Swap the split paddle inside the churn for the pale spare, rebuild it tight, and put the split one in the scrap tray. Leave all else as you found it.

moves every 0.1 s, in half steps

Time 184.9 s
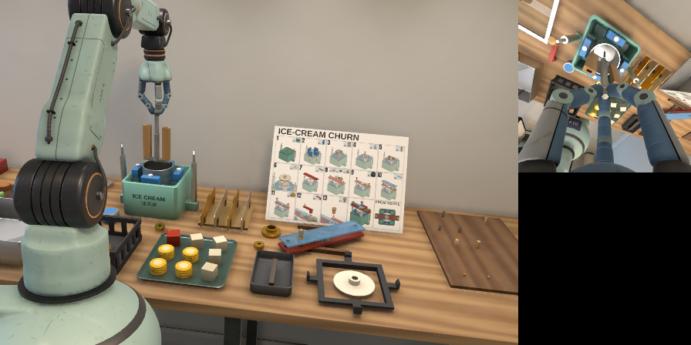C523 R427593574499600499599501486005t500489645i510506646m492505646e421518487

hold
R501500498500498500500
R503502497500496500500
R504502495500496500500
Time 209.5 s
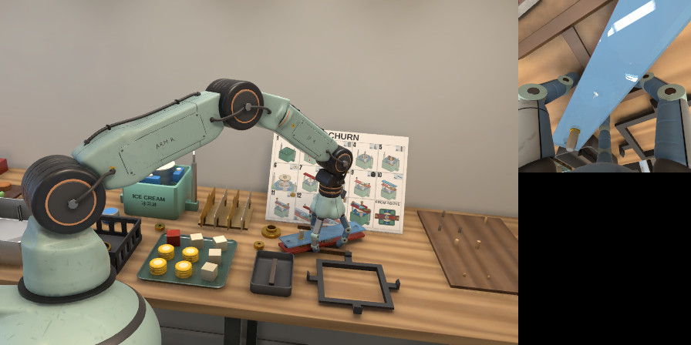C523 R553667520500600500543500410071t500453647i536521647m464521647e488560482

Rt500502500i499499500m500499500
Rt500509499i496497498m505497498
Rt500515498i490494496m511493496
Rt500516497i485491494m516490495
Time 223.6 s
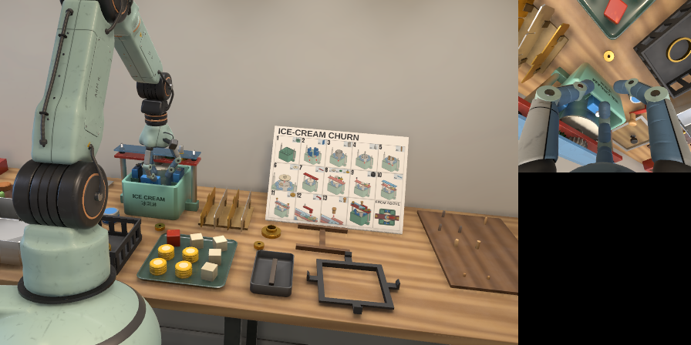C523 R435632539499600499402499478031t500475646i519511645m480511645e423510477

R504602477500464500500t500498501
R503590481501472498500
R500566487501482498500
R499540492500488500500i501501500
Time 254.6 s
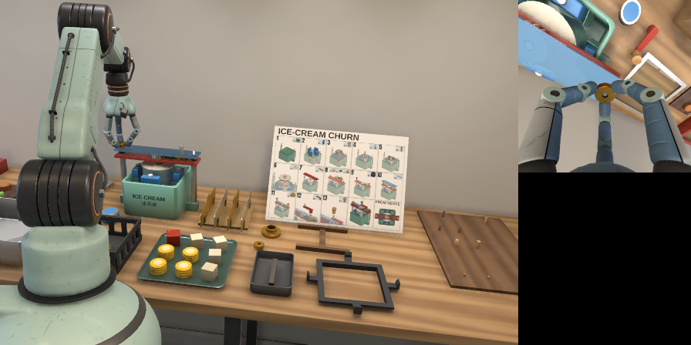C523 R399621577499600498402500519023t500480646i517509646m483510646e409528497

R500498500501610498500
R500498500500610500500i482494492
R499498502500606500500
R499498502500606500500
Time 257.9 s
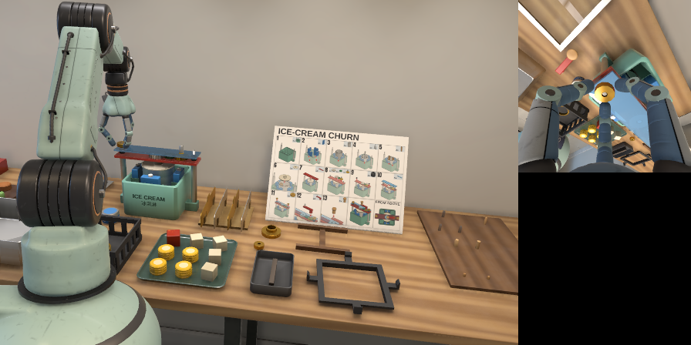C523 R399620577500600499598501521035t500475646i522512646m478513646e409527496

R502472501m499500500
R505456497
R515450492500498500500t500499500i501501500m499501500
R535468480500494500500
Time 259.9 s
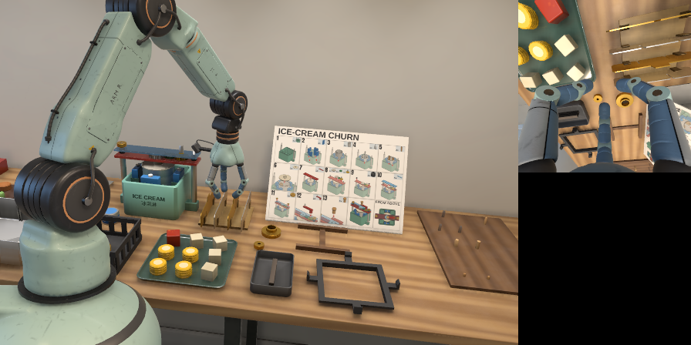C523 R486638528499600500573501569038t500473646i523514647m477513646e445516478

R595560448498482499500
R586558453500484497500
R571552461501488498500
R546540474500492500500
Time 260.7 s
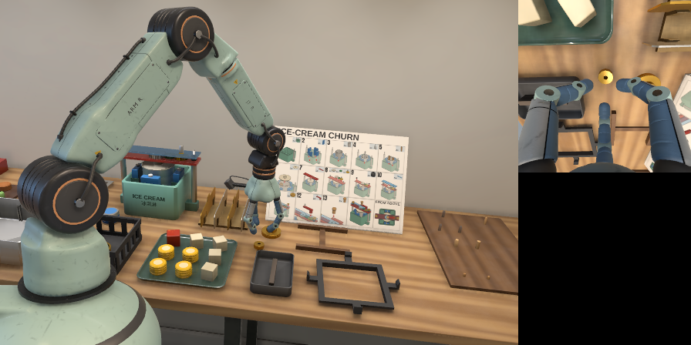C523 R508654516499600499562501579038t500473646i523514647m477513646e461526480

hold
R500502500
R499512502
R499526502501500498500
R502546501
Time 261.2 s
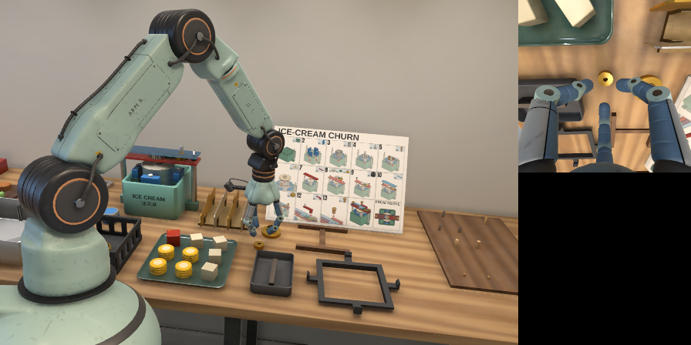C523 R508657516499600500562501579038t500473646i523514647m477513646e462528481

R502560501
R500550503
R499534502
R500516500
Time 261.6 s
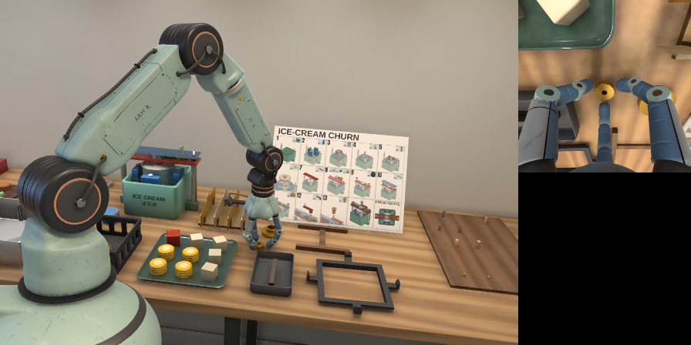C523 R508667516499600500562501579038t500473646i523514647m477513646e466534485

hold
R500500500
Rt500504500i496497500m504498500
hold
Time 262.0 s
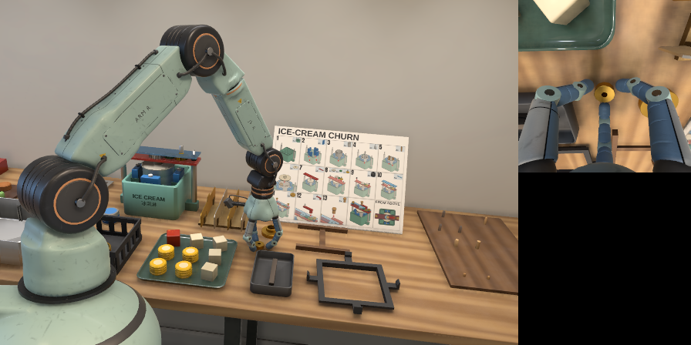C523 R508668516500600500562500579034t500475646i522512647m478512646e466534485

Ri496497500m504498500
Rt500504501i496498500m504498500
hold
Rt500501500i498499499m502499499
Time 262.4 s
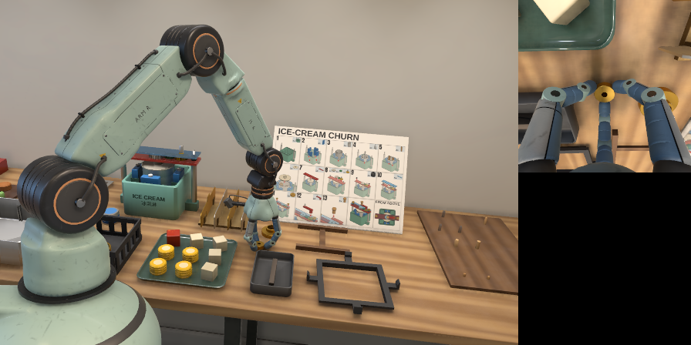C523 R508668516500600500562500579027t500479647i518510647m481511647e466534485

Rt500503498i494497497m506497497
Rt500507496i489494495m510494495
Rt500508496i488493494m512493494
Rm511494495
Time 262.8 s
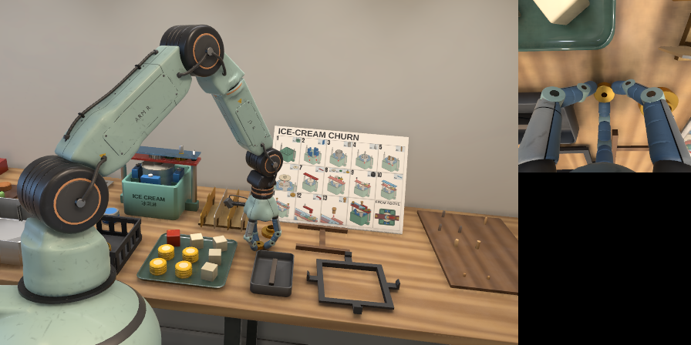C523 R508668516500600500562500579024t500480646i517510646m483510646e466534485

hold
hold
R500488500
R500472500
R496446505500496500500
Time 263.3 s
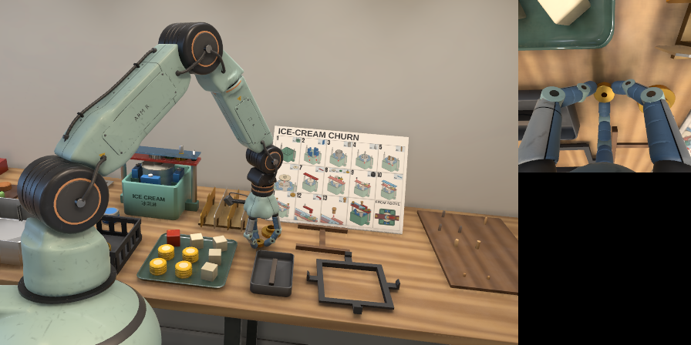C523 R508665516500600500562500579024t500479646i517509646m483510646e465532484

R489426509500490500500
R477418520500476500500t500509496i488493494m512494494
R464422535500462500500
R454432547500452500500
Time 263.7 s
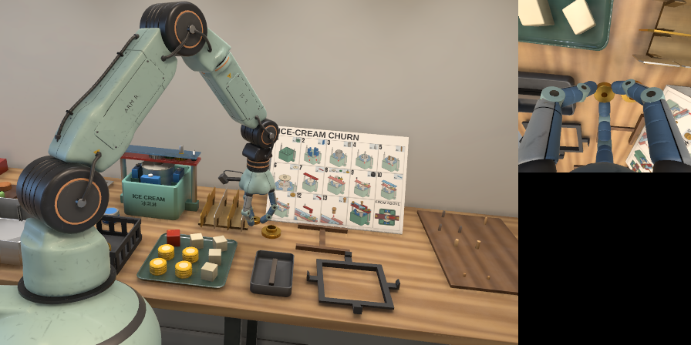C523 R503648521500600500547500588024t500480646i517509646m483510646e457523480

R446442554500444500500
R442446558500438500500
R443446557499438502500
R445446558499440502500
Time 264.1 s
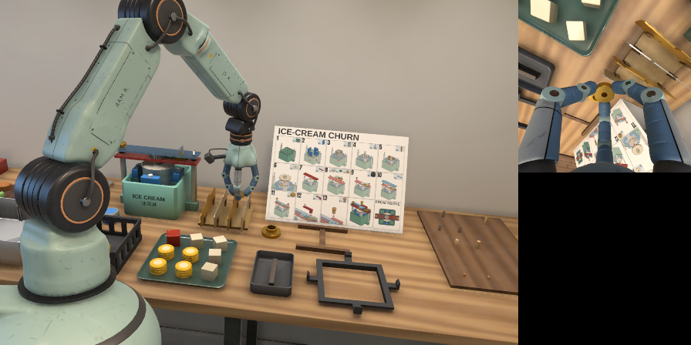C523 R491636533500600500503500600024t500480646i517509646m483510646e447518480

R445446558502440501500
R442444558502438501500
R442446558500440500500
R442446558500440500500
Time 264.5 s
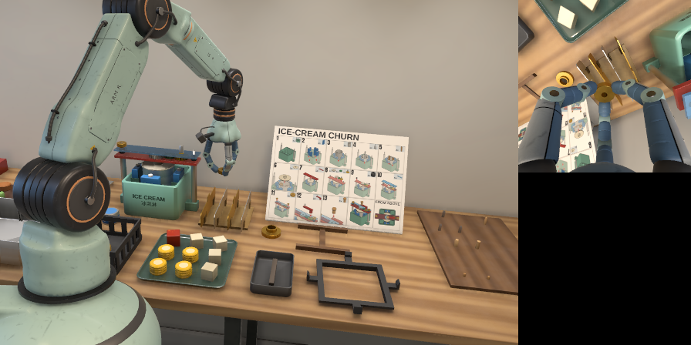C523 R478624546500600500458500591024t500480646i517509646m483510646e440516481

R442448558500438500500
R441452560500436500500
R441460560499438502500
R443466559500440503500
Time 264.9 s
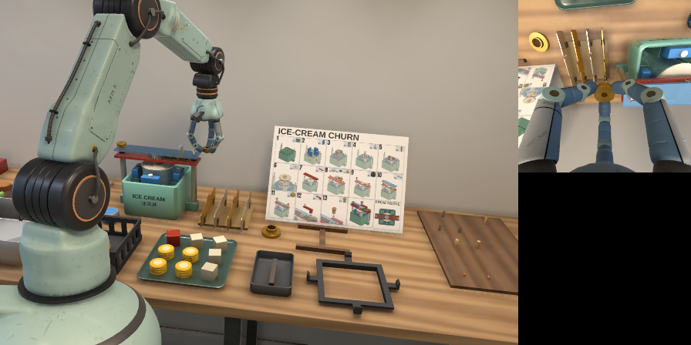C523 R467614558500600500424500566024t500480646i517509646m483510646e435518484

R450474552502446501500
R462488538500460500500
R475504526500472500500m511493495
R488520514502486501500
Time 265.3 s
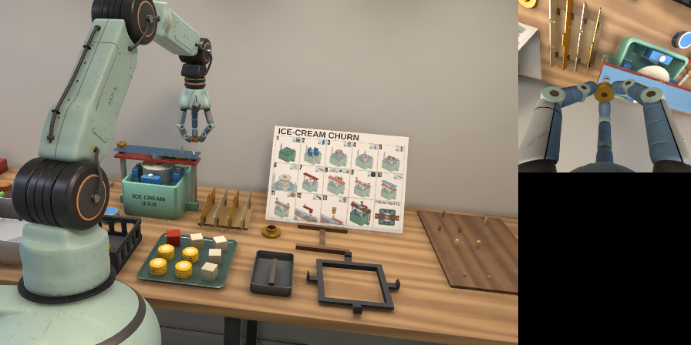C523 R456610569499600499405499532024t500480646i517509646m483510646e432521489

R496524505502496501500
R497516500
hold
R500500500
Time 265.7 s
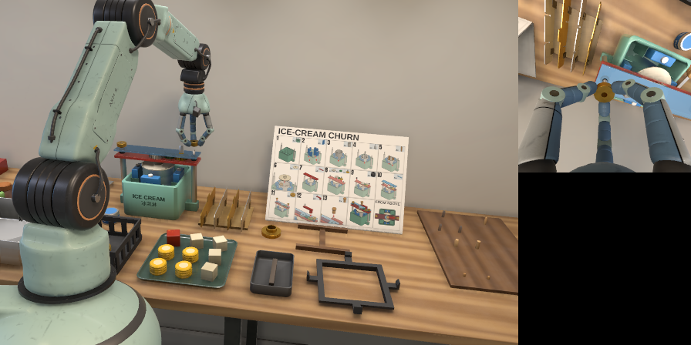C523 R456614569499600500405499531024t500480646i517509646m483509646e432522490

hold
hold
R500504500
R500508500
R500510500
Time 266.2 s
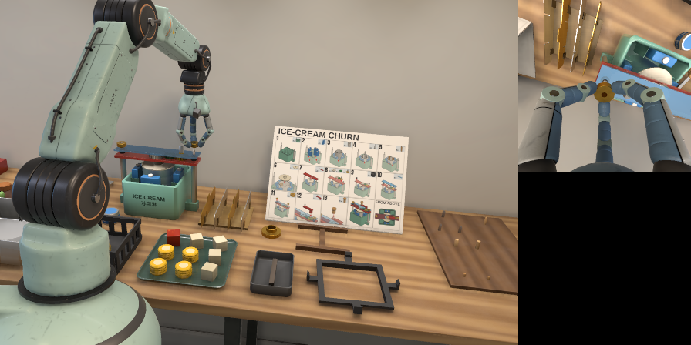C523 R456615569499600500405499531024t500480646i517509646m483509646e432522490

R499508502500500497500
R499508502
R498508499500500500500
R501508498
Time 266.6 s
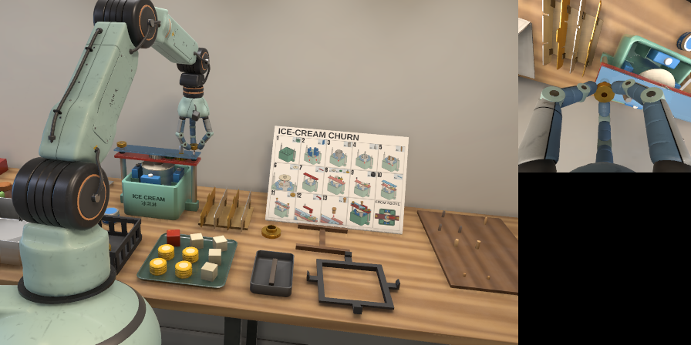C523 R456617569499600500405500531024t500480646i517509646m483509646e432523491

R501508498
R500508500
R500500500
hold
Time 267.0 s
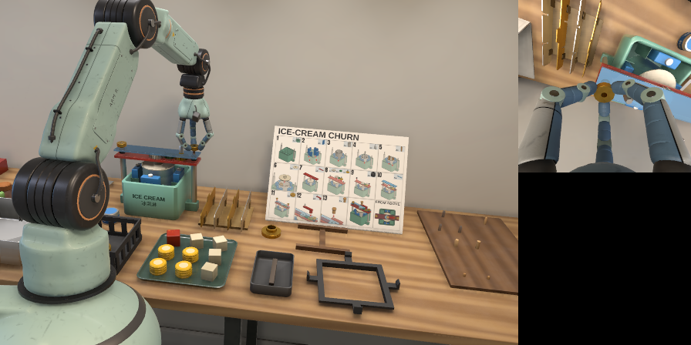C523 R456617569499600500405499531024t500480646i517509646m483509646e432523491

hold
hold
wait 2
R499490502
R499484502i489492494
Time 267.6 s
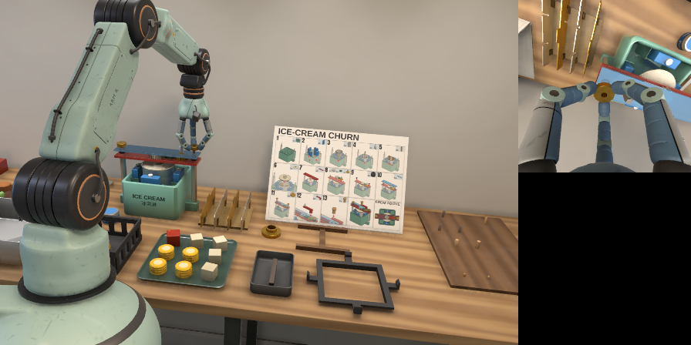C523 R456617569499600500405500531024t500480646i517509646m483509646e432523491

R500488500
hold
R500498500t500507497i491494495m510495495
Rt500505498i493495497m508497497
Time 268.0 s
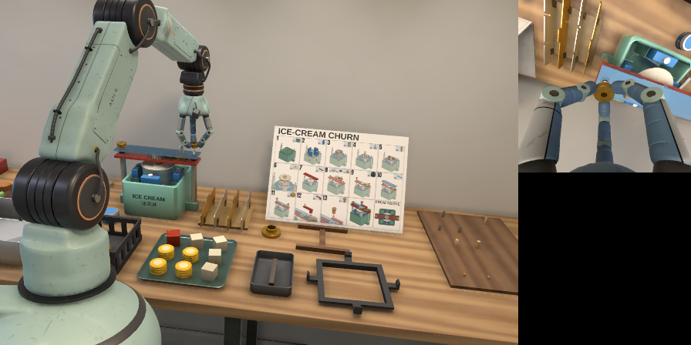C523 R456615569499600500405500531024t500479646i517509646m483509646e432522491

hold
Rm507496497
R500502500i492495496
R500506500
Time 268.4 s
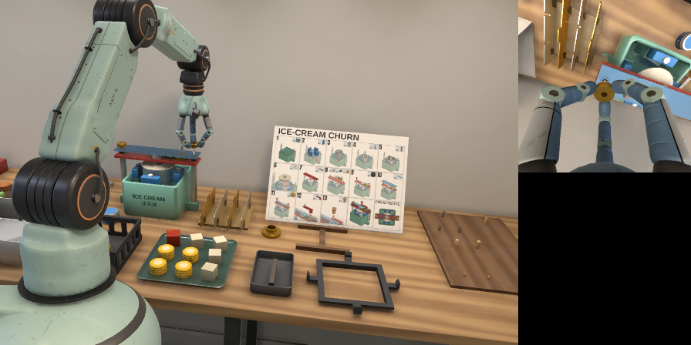C523 R456615569499600500405500531024t500479646i518509646m483510646e432522491

R500508500
R500510500
R498508499
R499508502
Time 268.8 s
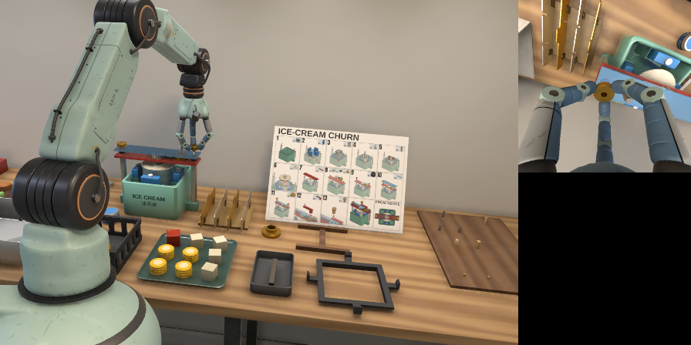C523 R456617569499600500405500531024t500479646i518509646m483510646e432523491

R499508502
R500508500
R501508498
R500508500
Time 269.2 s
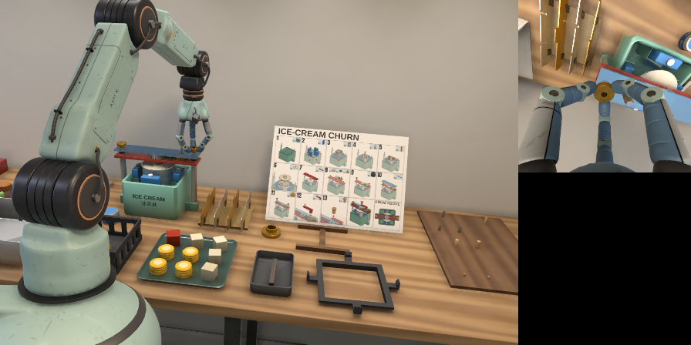C523 R456619569499600500405499531024t500479646i518509646m483510646e432523492

R500506500
Rt500506497i491495496m508495496
R500500500t500508497i489494495m510493495
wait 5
R501500498t500505498i494496497m506496497
Rt500501500i499499500m501499500
Rt500498500i502501500m499501500
Rt500498500m499501500
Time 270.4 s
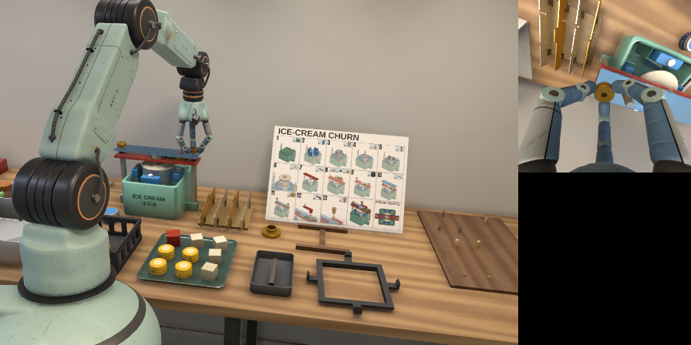C523 R455619569499600500405500531026t500478646i518510646m482510646e432523492

hold
hold
R500496500t500501500
R503488500499500502500
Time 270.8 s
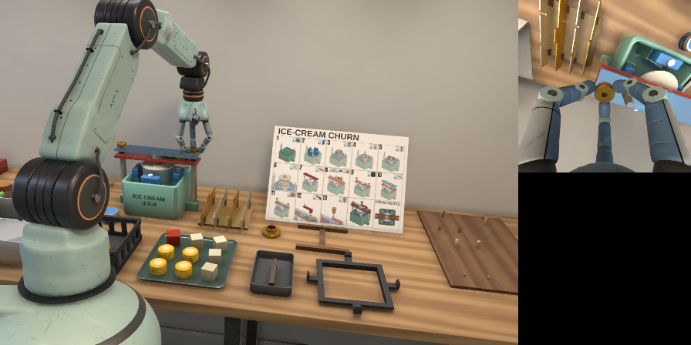C523 R456619569499600500405499531028t500478646i519510646m481511646e432523492

R503482500t500504501i497499501m499501501
R501482498
R500486500t500504500i496499500
R500492500t500505500i495498500
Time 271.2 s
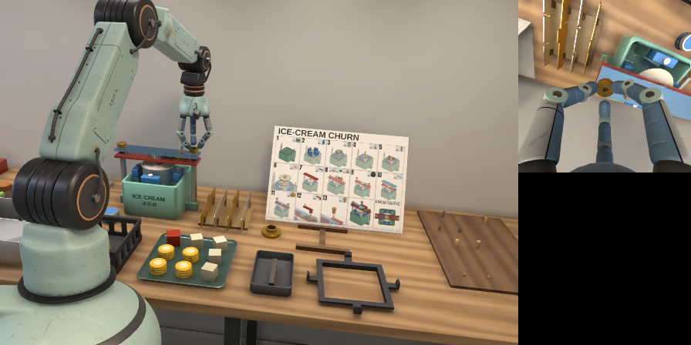C523 R456615569499600499405499531024t500482647i516509647m480512647e432523491

R500496500t500503499i496498498m505497498
Rt500502500i498499500m503498499
R500498500500484500500t500501500i499499500m505497500
R500498500502450501500
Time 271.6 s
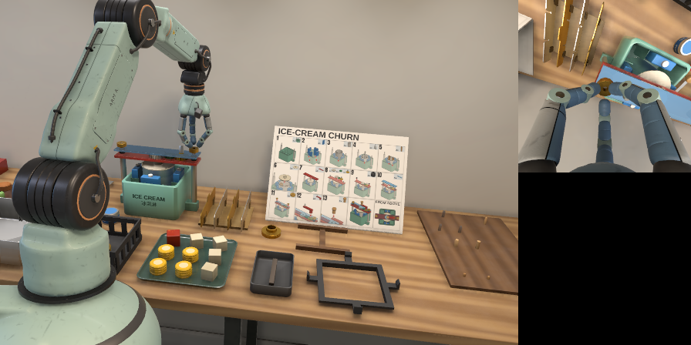C523 R456615569499600499402499521017t500485646i513508646m484509647e432522491

R500500500502424501500t500501500m504498500
R500500500500414500500t500503499i497498498m503498498
R500500500500410500500t500501500i499500500m502499500
R500500500500410500500t500503499i496498498m504498498
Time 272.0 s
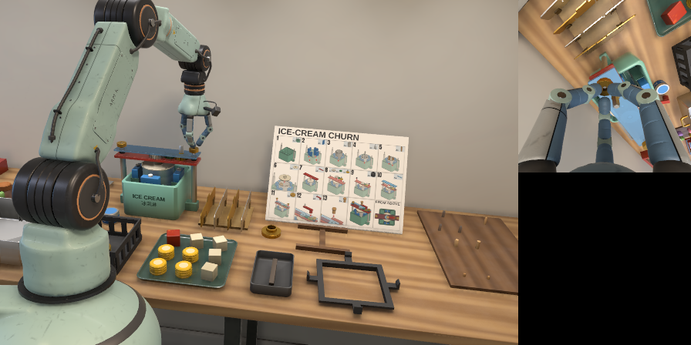C523 R456615569498600499410498457012t500487646i512507646m487508646e433522491

R500500500500410500500t500506497i492496496m509495496
R500500500502410501500t500499501i501501501m500500501
R500504500502424501500
R500512500501458498500
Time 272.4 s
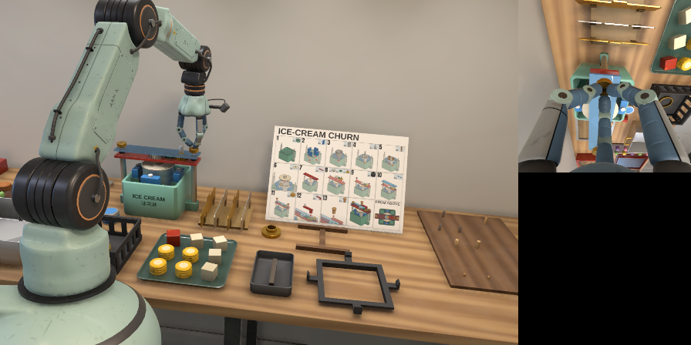C523 R456615569498600499449499414010t500487647i511507646m489507646e433523491

R500516500500506500500
R500510500500564500500t500499500
R500508500500604500500
R500508500498616499500i501502501m497500501
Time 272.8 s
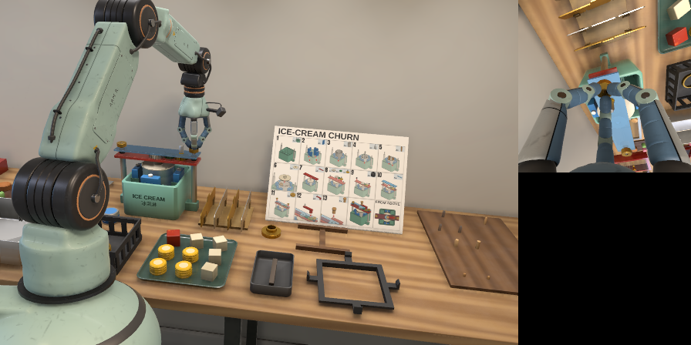C523 R456616569498600500419499441011t500486647i512506646m490508646e433523491

R500508500497622500500
R499508502499624502500m496499501
R502508501500622500500i502503502
R502508501498622499500m495499502
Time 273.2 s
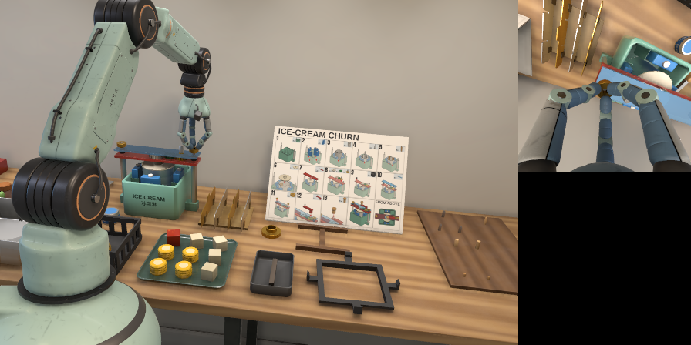C523 R456616569499600500407499537012t500485647i512506646m489508646e433523491

R500508503497620500500i502503502
R500508503499622502500i501504502
R502508501500622500500i501505502m495500502
R502508501498620499500
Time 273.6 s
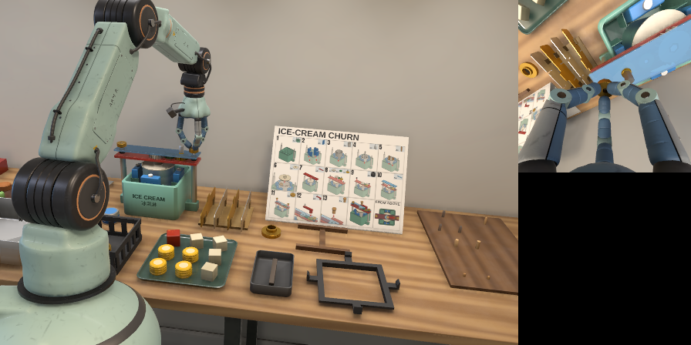C523 R456616569498600500471499596012t500485647i513505646m488506646e433523491

R502508501497620500500i501506502
R502508501497622500500m495501502
R502508501498622499500
R500508500498620499500m495502503
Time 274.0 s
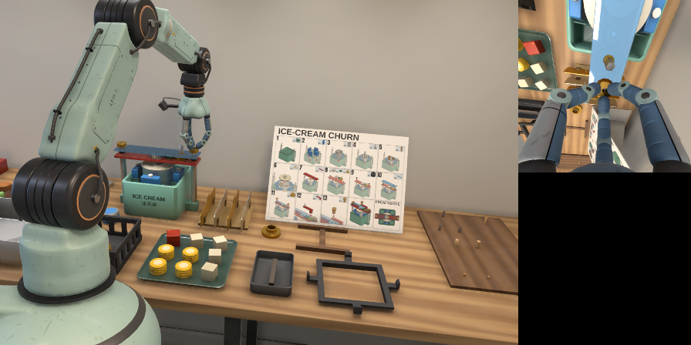C523 R456616569499600500557501582012t500485647i512506646m488506646e432523491

R501508498500622500500i502506503
R503508500499622502500
R503508500499620502500m495502503
R503510500497622500500i503505502
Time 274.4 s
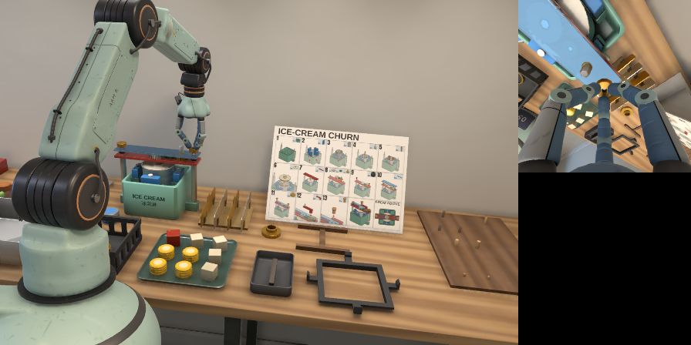C523 R456616569498600500600502506012t500485647i511507647m488506647e433523491

R501510498497620500500m495503502
R501510498497620500500i504505502
R501510498498620499500
R501510498498622499500
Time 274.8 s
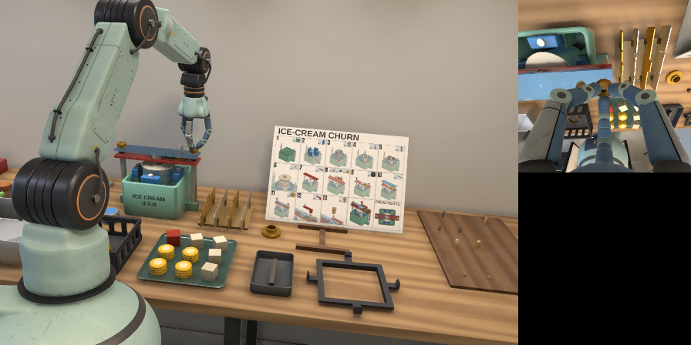C523 R456616569499600500567501426012t500485647i511507646m488507646e433523491

R498510499499620502500m495503503
R500510500499622502500i505505503
R501506498497602500500
R501498498498558499500
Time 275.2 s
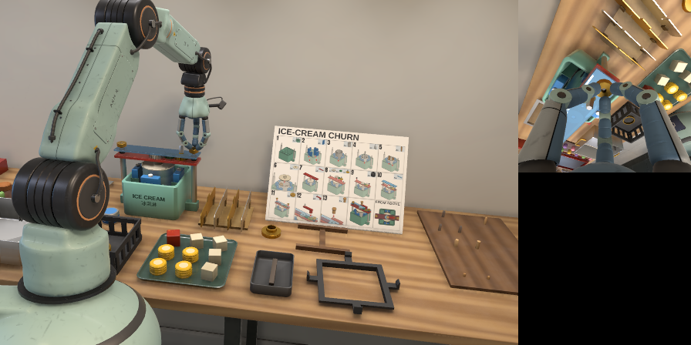C523 R456616569498600499495499400016t500485647i515511649m487508647e433523491

R500492500500518500500i501500500
Ri498497498
R500496500i497496498m502499499
Rm504498498
